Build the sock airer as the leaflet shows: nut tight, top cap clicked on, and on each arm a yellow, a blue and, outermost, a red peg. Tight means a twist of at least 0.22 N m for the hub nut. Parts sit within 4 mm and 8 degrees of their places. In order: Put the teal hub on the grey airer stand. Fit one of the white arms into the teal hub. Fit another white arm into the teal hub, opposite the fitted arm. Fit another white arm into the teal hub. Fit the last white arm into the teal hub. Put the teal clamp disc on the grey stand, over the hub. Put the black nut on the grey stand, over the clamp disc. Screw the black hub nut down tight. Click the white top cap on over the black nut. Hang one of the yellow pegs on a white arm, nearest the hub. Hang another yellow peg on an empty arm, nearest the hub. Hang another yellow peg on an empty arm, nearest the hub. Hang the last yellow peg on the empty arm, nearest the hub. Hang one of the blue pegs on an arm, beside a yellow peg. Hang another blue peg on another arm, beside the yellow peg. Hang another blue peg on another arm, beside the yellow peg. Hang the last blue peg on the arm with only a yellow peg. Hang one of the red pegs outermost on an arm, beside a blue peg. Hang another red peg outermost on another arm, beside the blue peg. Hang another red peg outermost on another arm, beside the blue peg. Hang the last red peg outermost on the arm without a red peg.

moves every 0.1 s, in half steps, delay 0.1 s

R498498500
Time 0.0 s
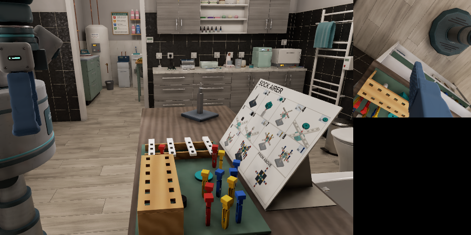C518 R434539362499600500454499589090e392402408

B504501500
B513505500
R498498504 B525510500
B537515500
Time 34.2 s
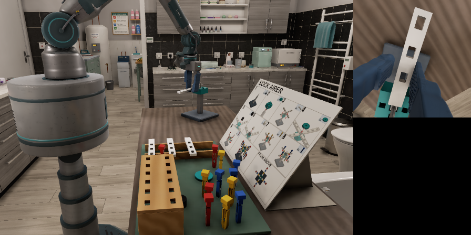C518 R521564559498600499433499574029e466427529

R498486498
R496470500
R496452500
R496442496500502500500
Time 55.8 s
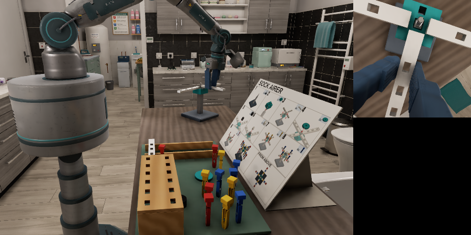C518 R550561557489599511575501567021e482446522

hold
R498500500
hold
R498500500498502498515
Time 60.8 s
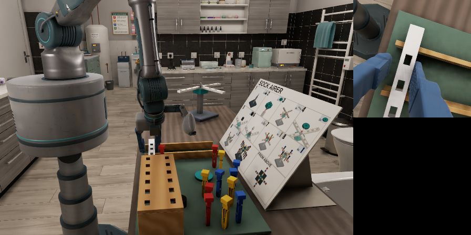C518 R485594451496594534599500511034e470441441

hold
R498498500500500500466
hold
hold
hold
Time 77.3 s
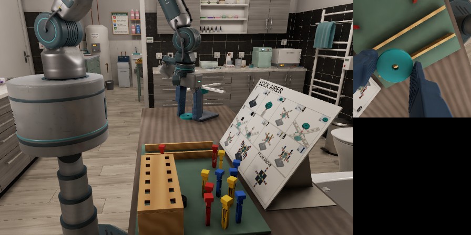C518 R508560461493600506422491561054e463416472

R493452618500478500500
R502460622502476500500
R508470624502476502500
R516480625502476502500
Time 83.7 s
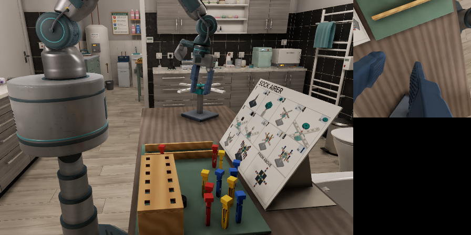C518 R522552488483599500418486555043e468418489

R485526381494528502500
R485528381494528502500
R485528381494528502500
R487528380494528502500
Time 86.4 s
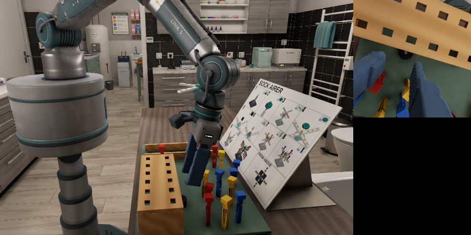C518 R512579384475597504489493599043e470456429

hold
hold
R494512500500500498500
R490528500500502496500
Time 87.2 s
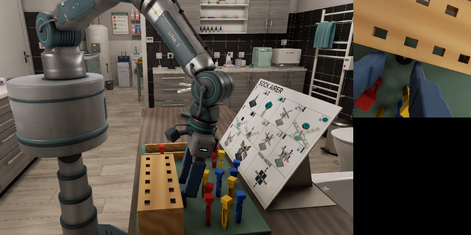C518 R509589384476597504490493599043e470462427

R488540503
R490530502
R492518502
R494510502
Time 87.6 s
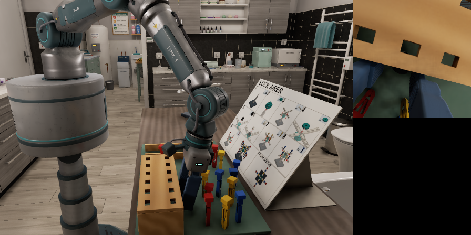C518 R507597385477597504490493599043e471466426

R496504500
hold
hold
R498496502498500500487
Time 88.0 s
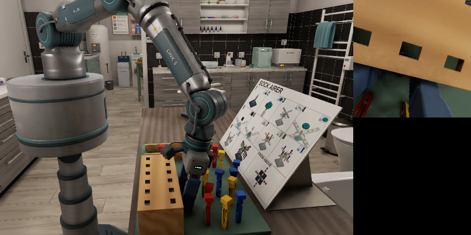C518 R507598385477597504490494599043e471467426

hold
hold
hold
R496496500500500500492
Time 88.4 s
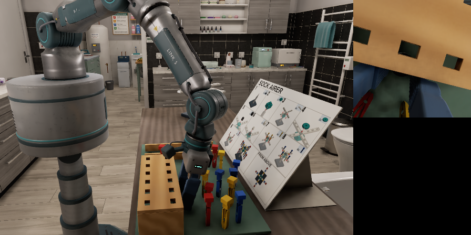C518 R507598385476597503490494599035e471467426

hold
hold
R498498500500500500504
hold
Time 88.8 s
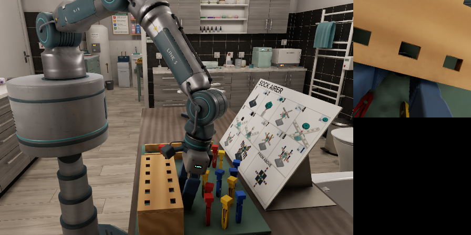C518 R507597385476597503490494599034e471467426

hold
R498496502
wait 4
R499496512
R501494526
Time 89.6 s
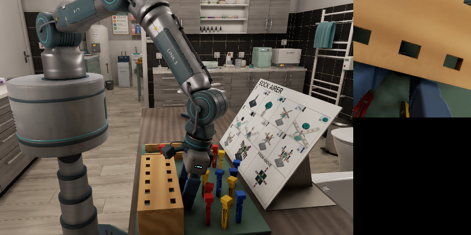C518 R507598385476597503490494599034e471466427

R508494534
R512496534
R515498527
R515500519
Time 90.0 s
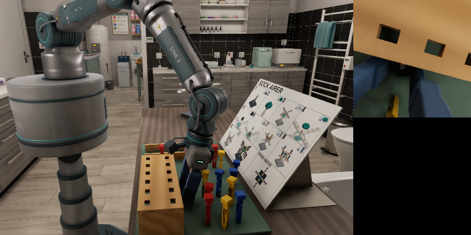C518 R509597391476597503490495599034e473465430

R511500512
R502498504502500498515
R498496500500500498510
R496496500500500500500
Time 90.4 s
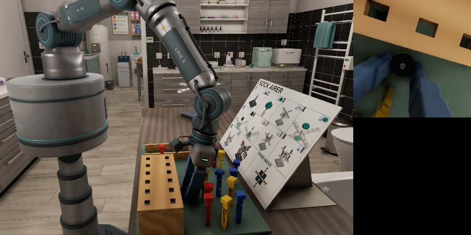C518 R511598393477597504490494599034e474465431

hold
hold
hold
R498498500500500498500
R496498500498500490500
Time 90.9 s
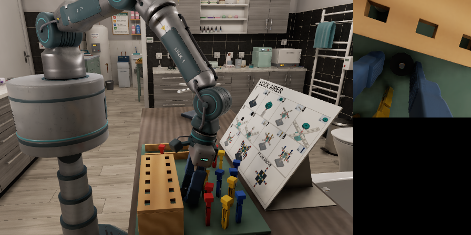C518 R511597393476597503490494599044e474465431

R494496500497502484500
R492496500497504478500
R494498500497504476500
R496498500495502476500
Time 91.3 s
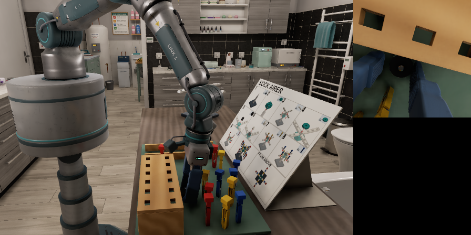C518 R511598393488599502491497600044e471458429

R496496500495502480500
R496496500
R496496500500500496500
hold
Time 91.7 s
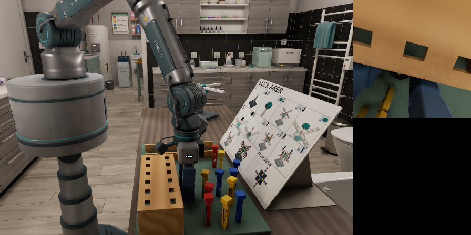C518 R510598393499600500492500600044e469455429

hold
R496500500
R494502500
hold
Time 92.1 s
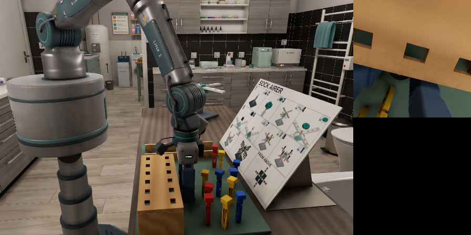C518 R510598393499600500491500600044e469455429

hold
R496498502500500500460
R498498502500500500460
R498496500500500500460
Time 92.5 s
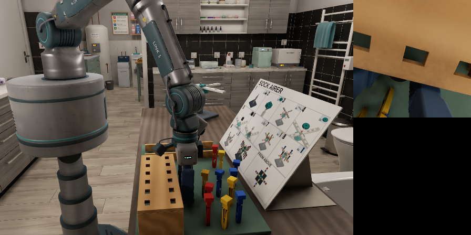C518 R510598393499600500491500600035e469455428

R498496500500500498490
R498496500500500498490
R496498502500500500490
R498494502
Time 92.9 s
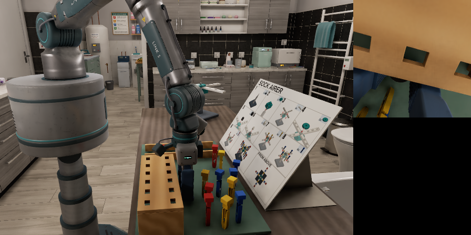C518 R510598393500600500491500600034e468455428

R498484502
R498470500
R496452500
R496436500
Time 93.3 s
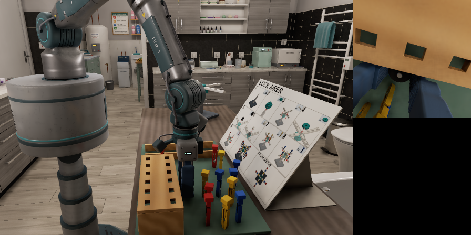C518 R510593393500600500491500600034e467451429

R498424500
R498424502
R498440500
R498458500
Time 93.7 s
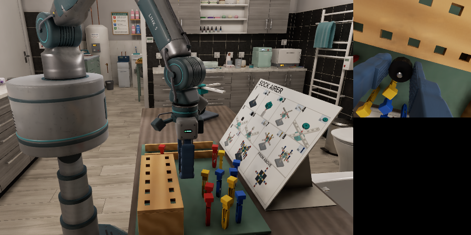C518 R510579393500600500491500600034e464441433

R498478500
R498490502
hold
hold
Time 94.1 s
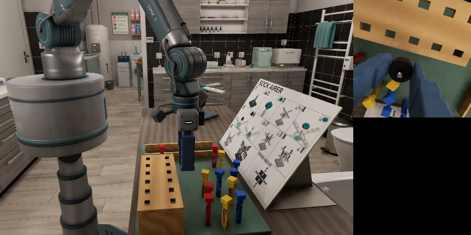C518 R510577393499600500491500600034e463439433

R499494522500490500500
R504490546500476500500
R511486576500460500500
R515482599500450500500
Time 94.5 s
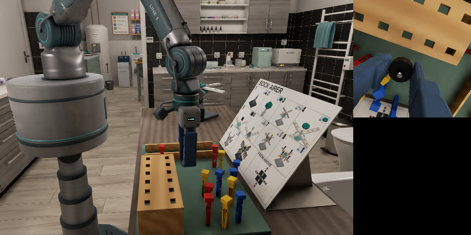C518 R511575401500600500476500597034e464436438

R515480615502442500500
R518478621502438500500
R518480621502436500500
R518480621502436500500
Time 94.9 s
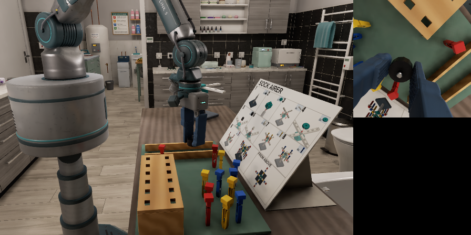C518 R515572426500600499437500577034e467429452

R518478623502436500500
R518478623502438500500
R518480623500438500500
R518480621500436500500
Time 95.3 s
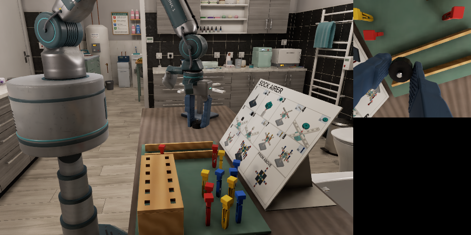C518 R519568451500600499409500541034e469423467

R516480623502436500500
R518478621502438500500
R518478621502438500500
R518480623502436500500
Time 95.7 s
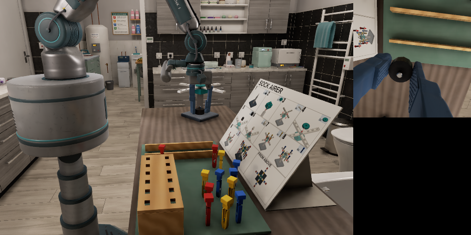C518 R523564476500600499400500496034e470420483

R518480623502436500500
R518478623500436500500
R518478623500438500500
R518478623502438500500
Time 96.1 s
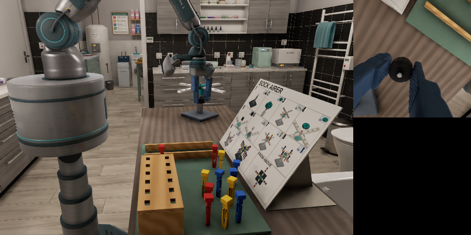C518 R527560502500600499413499451034e469420497

R518480621502436500500
R518480621502436500500
R518480621502438500500
R518478623502438500500
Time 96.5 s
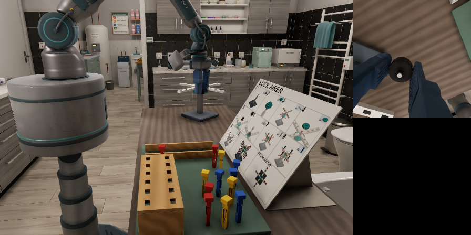C518 R531557527499600499443499418034e469422511

R518478623502436500500
R518480621502438498500
R515482613502440498500
R515482603502446500500
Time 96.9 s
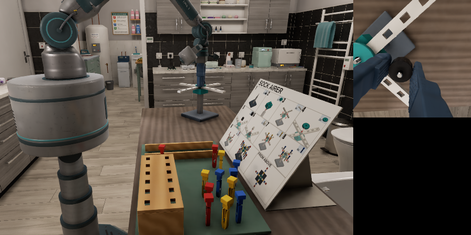C518 R535553552500600499486499401034e468426523

R512486580502458500500
R508490554502472500500
R501494526502486498500
R498494508
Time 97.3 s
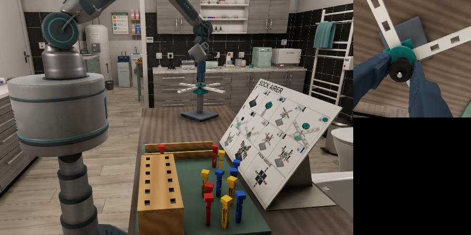C518 R537551565500600499509499400034e469430529

R498496498
hold
hold
hold
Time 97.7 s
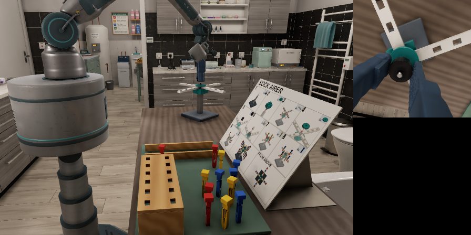C518 R537551565500600500508500400034e469430529

R498498496
hold
hold
hold
R500506498
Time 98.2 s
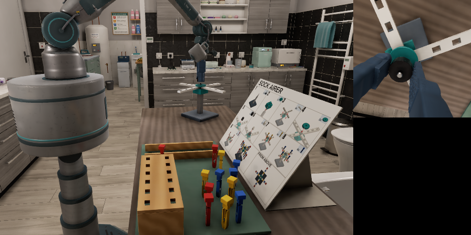C518 R537551564500600500508500400034e469430529

R500514498
R498518498
R498512498
R496506498
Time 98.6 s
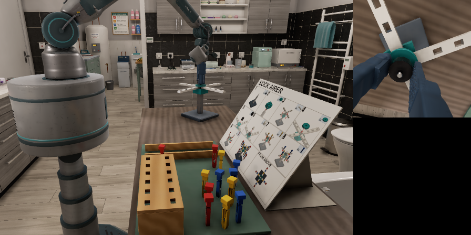C518 R537554565500600500508500400034e470431529

hold
hold
R494502498500522502500
R492502498500548502500
R486502501500576500500
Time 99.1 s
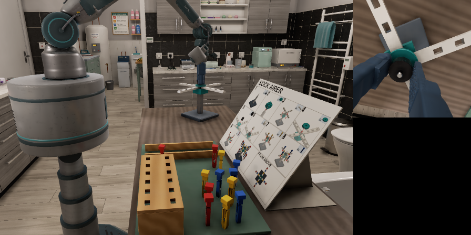C518 R537554564500600500498500400034e470431530

R484502503500598500500
R484502507502610502500
R484502509502610502500
R486502511502610502500
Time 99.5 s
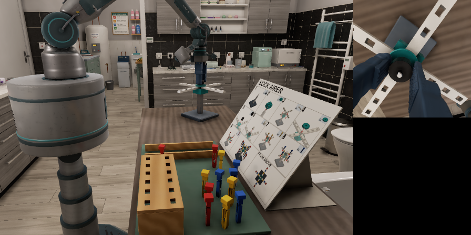C518 R534554565500600499434500425034e468430530

R491502512502610502500
R493502514502610500500
R497502516504610500500
R499502516504612500500
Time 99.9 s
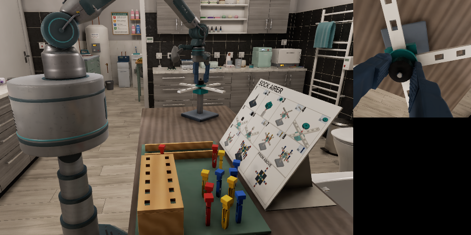C518 R533554568500600499400500494034e467430532

R503502516504612500500
R507502514502610500500
R509502512502610500500
R510502510502610498500
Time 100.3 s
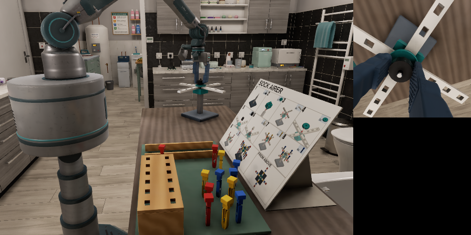C518 R533554571500600499426500567034e468432533

R512502507502610498500
R514502503502610498500
R516502501502612498500
R516502497502612498500
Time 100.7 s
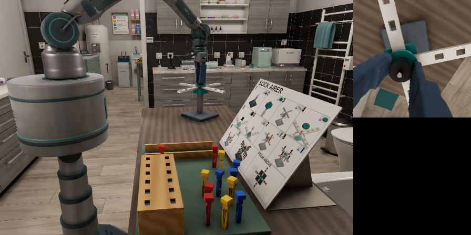C518 R536555573500600499496501600034e470435534

R514502493502610498500
R514502491500610498500
R511502487500610498500
R509502486500610498500
